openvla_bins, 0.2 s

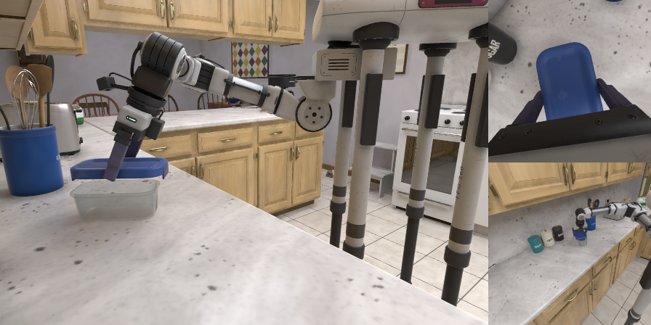R -239 6 608, -42 88 21, -5 -26 97, 97. Camera 266, -1 -97 -25

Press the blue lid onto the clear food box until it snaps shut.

119 135 137 128 128 128 209
